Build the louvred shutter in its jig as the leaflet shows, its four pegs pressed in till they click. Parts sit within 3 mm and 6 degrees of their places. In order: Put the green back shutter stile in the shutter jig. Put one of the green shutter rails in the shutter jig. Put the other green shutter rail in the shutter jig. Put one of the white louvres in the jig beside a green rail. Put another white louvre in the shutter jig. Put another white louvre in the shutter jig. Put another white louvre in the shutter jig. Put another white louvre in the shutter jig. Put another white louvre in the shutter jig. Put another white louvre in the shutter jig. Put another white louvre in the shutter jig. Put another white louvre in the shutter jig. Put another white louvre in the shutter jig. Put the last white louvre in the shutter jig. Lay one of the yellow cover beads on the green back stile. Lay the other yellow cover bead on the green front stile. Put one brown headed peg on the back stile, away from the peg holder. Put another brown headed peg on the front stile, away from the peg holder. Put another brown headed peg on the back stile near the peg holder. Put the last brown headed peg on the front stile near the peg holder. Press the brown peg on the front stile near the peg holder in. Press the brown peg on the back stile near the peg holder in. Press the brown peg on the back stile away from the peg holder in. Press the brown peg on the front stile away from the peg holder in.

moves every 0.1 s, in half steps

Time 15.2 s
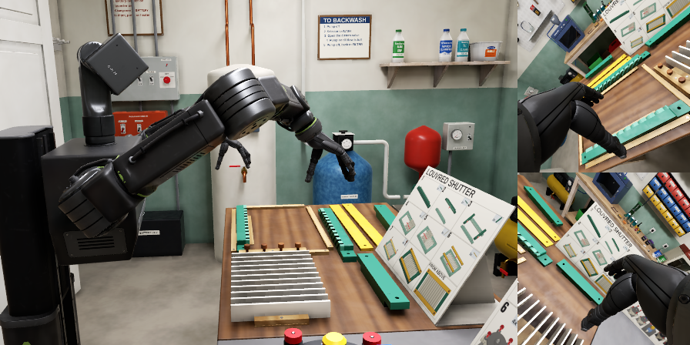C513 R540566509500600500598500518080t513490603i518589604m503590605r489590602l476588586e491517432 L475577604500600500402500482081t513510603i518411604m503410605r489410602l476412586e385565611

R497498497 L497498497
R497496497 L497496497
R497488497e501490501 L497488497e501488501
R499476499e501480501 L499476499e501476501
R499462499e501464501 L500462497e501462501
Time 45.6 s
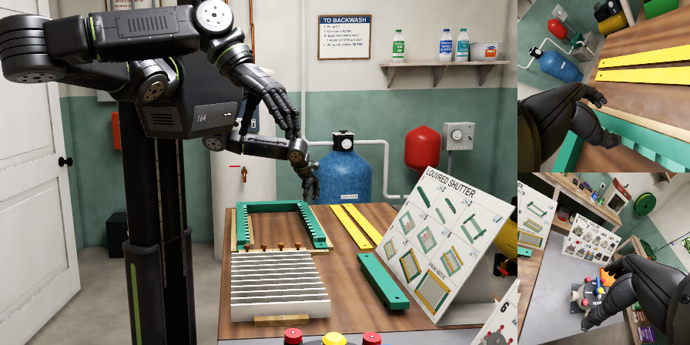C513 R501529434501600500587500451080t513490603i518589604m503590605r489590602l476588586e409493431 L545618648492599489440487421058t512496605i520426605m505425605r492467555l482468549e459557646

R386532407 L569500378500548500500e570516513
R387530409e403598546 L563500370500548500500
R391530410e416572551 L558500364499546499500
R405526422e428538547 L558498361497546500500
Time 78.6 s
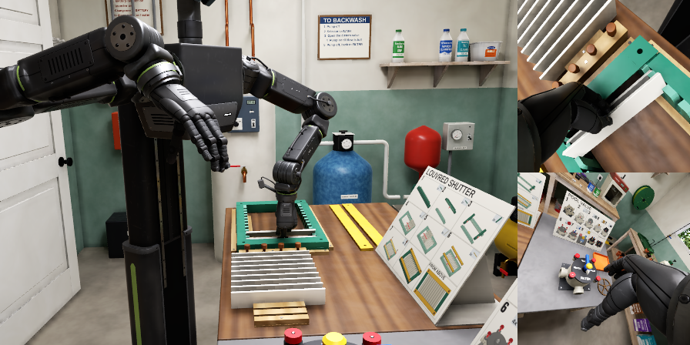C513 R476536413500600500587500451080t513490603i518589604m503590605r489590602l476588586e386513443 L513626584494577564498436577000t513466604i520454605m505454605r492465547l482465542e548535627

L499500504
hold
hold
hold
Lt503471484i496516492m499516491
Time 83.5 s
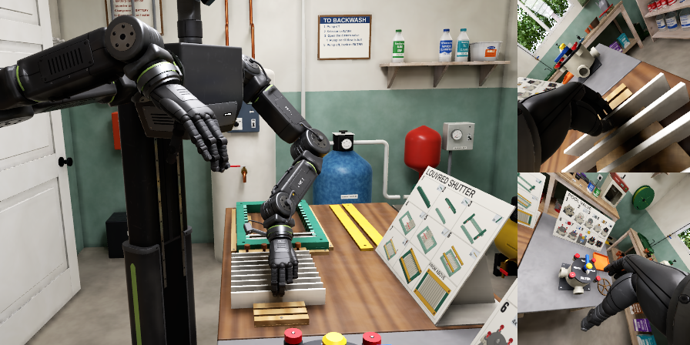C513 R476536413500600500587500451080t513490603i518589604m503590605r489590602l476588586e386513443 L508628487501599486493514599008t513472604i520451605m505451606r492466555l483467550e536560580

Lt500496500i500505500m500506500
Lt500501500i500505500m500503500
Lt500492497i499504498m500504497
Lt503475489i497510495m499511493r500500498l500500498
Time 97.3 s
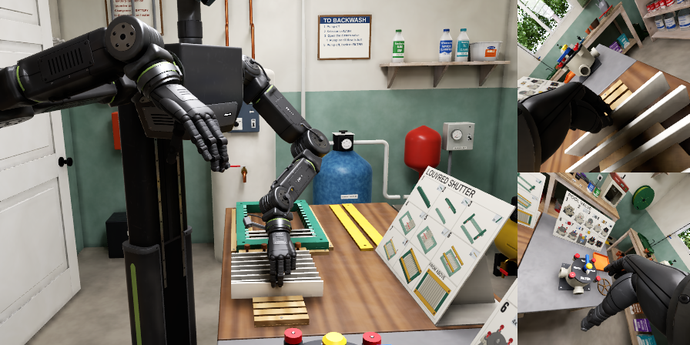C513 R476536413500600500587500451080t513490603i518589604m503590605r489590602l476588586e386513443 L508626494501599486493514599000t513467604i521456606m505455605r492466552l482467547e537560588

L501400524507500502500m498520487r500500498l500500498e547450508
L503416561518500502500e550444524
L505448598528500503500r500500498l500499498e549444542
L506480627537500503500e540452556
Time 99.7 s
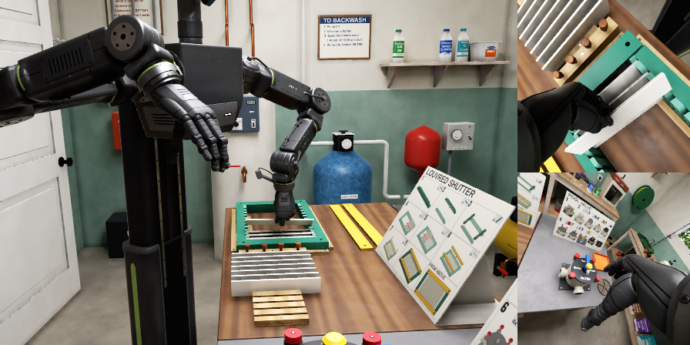C513 R476536413500600500587500451080t513490603i518589604m503590605r489590602l476588586e386513443 L513620592496575566495434575000t513468604i521456606m506455605r491465547l482465543e544531636

hold
L497506511500496500500i493524486m498519488r500499499
L495510518501492499500
L495514521
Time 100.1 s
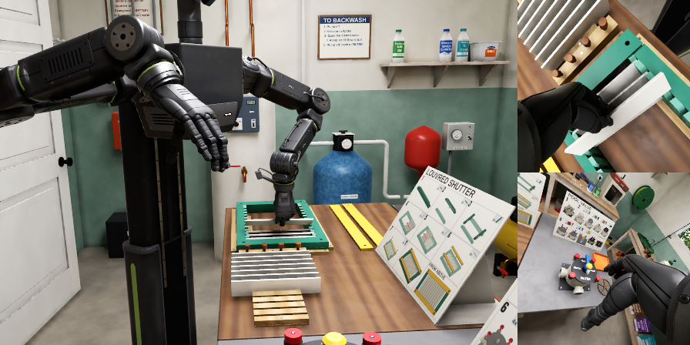C513 R476536413500600500587500451080t513490603i518589604m503590605r489590602l476588586e386513443 L512620593495575566494433574000t513467604i520456606m505455605r491464547l482465543e543531637

L497514520500494500500
L498514516499498501500
L501512513
L504508510
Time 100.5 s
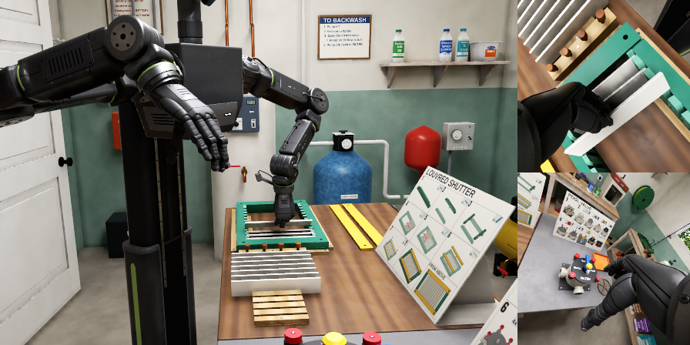C513 R476536413500600500587500451080t513490603i518589604m503590605r489590602l476588586e386513443 L512623596493575566492433574000t513467604i520456606m505455605r491464547l482465542e542531639

L508504509
L506504509499502499500
L503504509500504497500
L497506508500504494500
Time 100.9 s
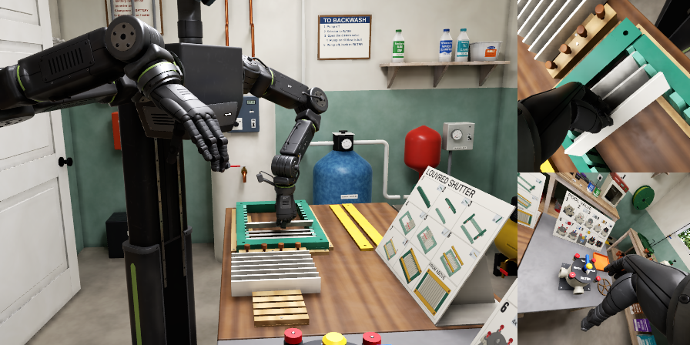C513 R476536413500600500587500451080t513490603i518589604m503590605r489590602l476588586e386513443 L513624597494575566493434575000t513467604i520456606m505455605r491464547l482465542e542531639

L497510508
L494514517500502494500
L491518522501504496500
L493514521
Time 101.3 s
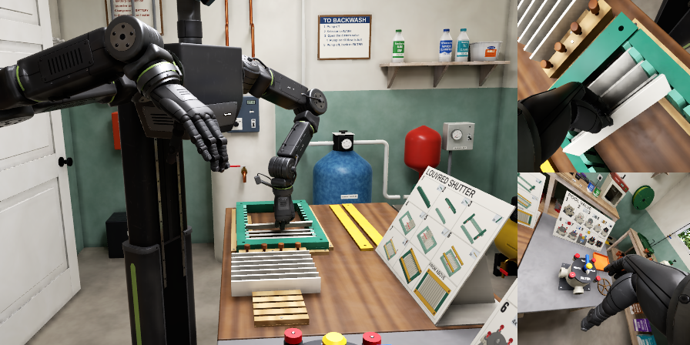C513 R476536413500600500587500451080t513490603i518589604m503590605r489590602l476588586e386513443 L512625598497575566492434574000t513467604i520456606m505455605r491464547l482465542e541532640

hold
hold
L501502504
hold
hold
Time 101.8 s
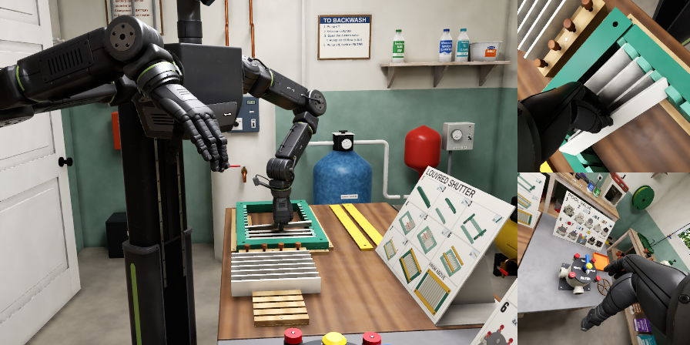C513 R476536413500600500587500451080t513490603i518589604m503590605r489590602l476588586e386513443 L512626600498574567492433574000t513467604i520456606m505455605r491464547l482465542e541532640

L503492492
L503482480
L503472469
L502468465t506460474i493525486
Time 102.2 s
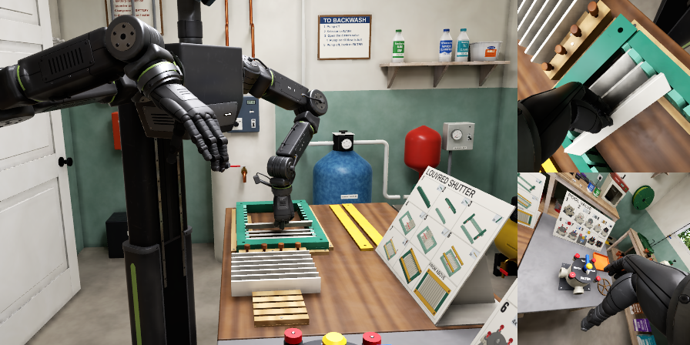C513 R476536413500600500587500451080t513490603i518589604m503590605r489590602l476588586e386513443 L512624597498575567492433574000t513467604i520456606m505455605r491464547l482465542e542532639

L502468465e517496481
L501470466e516498479
L499480479e513496485
L499488490
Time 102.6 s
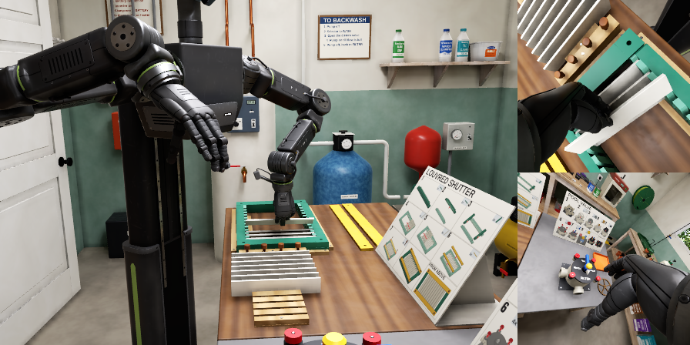C513 R476536413500600500587500451080t513490603i518589604m503590605r489590602l476588586e386513443 L513619592498574567492433574000t512468604i520456606m505455605r491464547l482465542e544532636

hold
hold
L499500501
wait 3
L499500499
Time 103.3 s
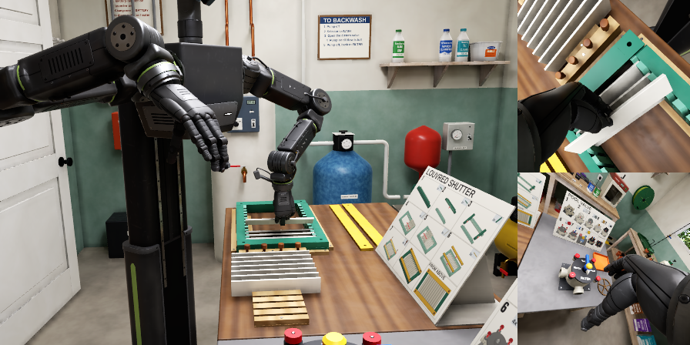C513 R476536413500600500587500451080t513490603i518589604m503590605r489590602l476588586e386513443 L512619591498574567492433574000t512468604i520456606m505455605r491464547l482465542e544532635

Lt507460474i493525485
hold
L499500501
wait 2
L498508516499502496500
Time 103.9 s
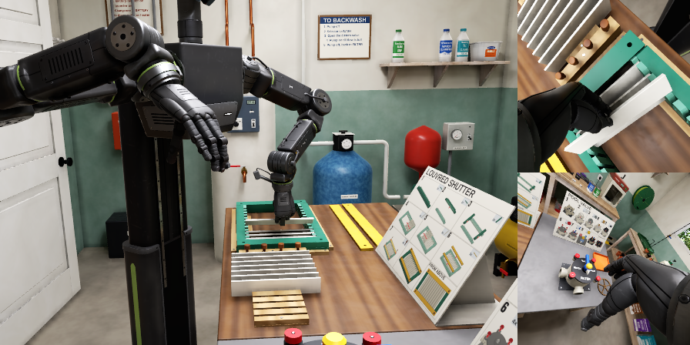C513 R476536413500600500587500451080t513490603i518589604m503590605r489590602l476588586e386513443 L512619591498574567492433574000t512468604i520456606m505455605r491464547l482465542e544532635

L500516525499504493500
L498520530
L497516525
L495512518500500497500
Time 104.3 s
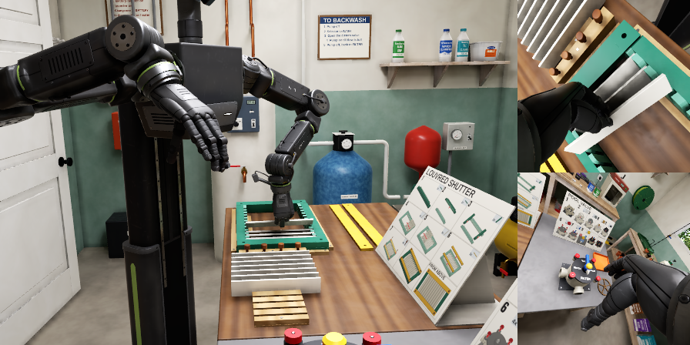C513 R476536413500600500587500451080t513490603i518589604m503590605r489590602l476588586e386513443 L512622595502575566492434575000t512468604i520456606m505455605r491464547l482465542e543532637

L496510513
L491508508500498497500
L490506507
L490506507499498501500
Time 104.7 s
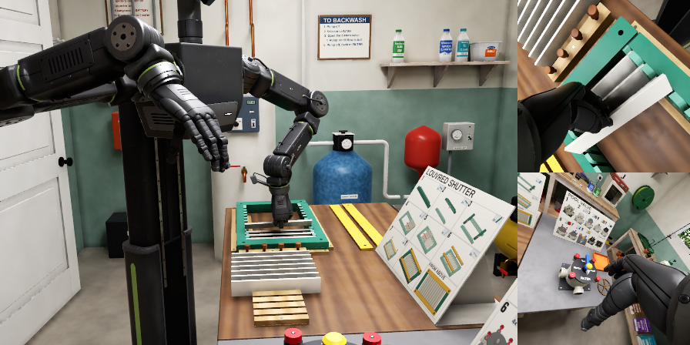C513 R476536413500600500587500451080t513490603i518589604m503590605r489590602l476588586e386513443 L511623596502575566490434574000t512468604i520456606m505455605r491464547l482465542e542533638

L494506508499498504500
L498508510500498506500
L501508510500498506500
L501512516500498506500
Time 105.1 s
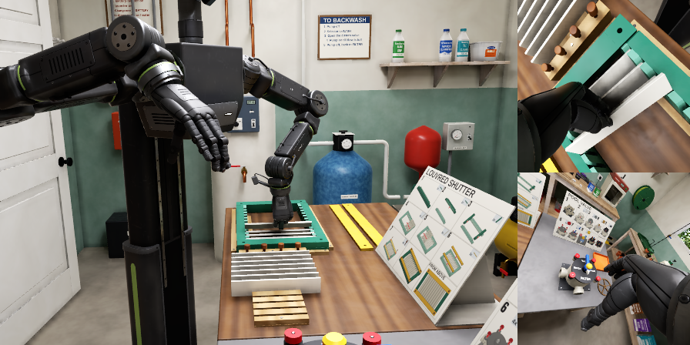C513 R476536413500600500587500451080t513490603i518589604m503590605r489590602l476588586e386513443 L511625597500575566491434575000t512468604i520456606m505455605r491464547l482465542e542533638

L502516523499496504500
L501514521
hold
hold
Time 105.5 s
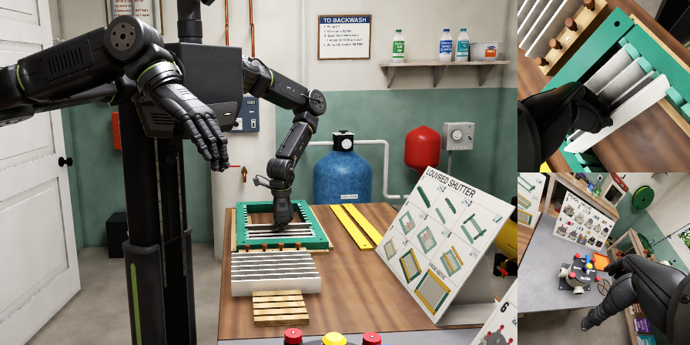C513 R476536413500600500587500451080t513490603i518589604m503590605r489590602l476588586e386513443 L512627600497575566491434575000t512468604i520456606m505455605r491464547l482465542e541532640

L500500503i493526484
hold
hold
Lt503477490i496514494m500510495
Lt500499500i499500500m500501500
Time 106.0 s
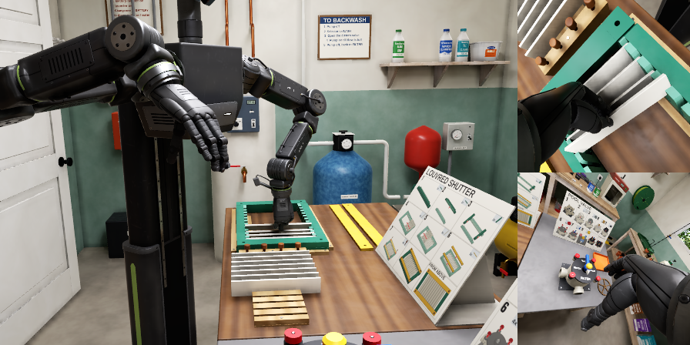C513 R476536413500600500587500451080t513490603i518589604m503590605r489590602l476588586e386513443 L512627600497575566491434575000t513469605i523457606m506455605r491464547l482465542e541532640

Lt500501500i499499500m500499500
Lt499501499i497498500m499498500
Lt499501499i499498499m500498499
Li500497500m500497500
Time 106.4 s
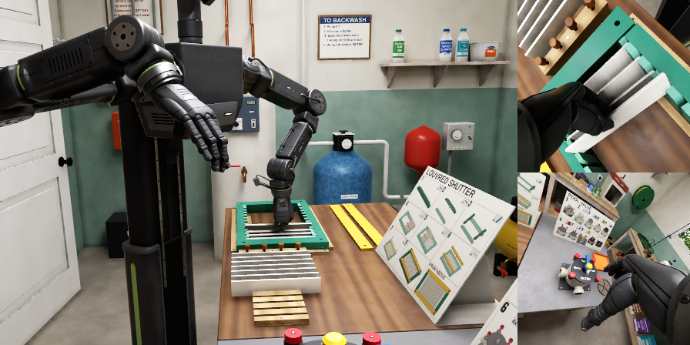C513 R476536413500600500587500451080t513490603i518589604m503590605r489590602l476588586e386513443 L512627600497575566491434575005t512471605i520454606m506453605r491464547l482465542e541532640

Lt500505500i499490500m500492500r500501503l500501503
Lt500504500i500493500m499491500
Lm499491500r500502506l501502505
Lt501500500m500492501r500501503l501501502
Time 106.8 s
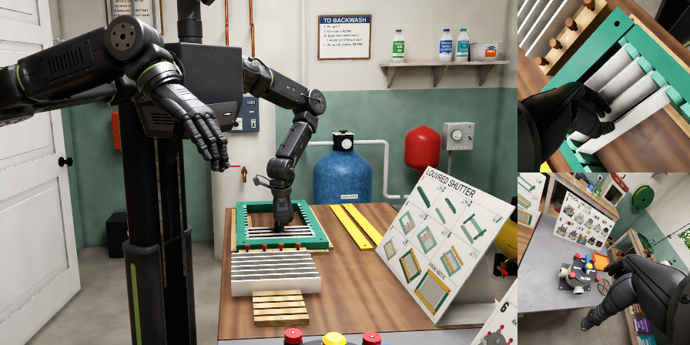C513 R476536413500600500587500451080t513490603i518589604m503590605r489590602l476588586e386513443 L512627600497575566491434575013t512475605i519449605m505449603r491465550l482466546e541532640

Li501497500m500492502
L500498503i501496500m500492503r500500502l500500501
L499488504l500501502
L499472501i500496501m501492504
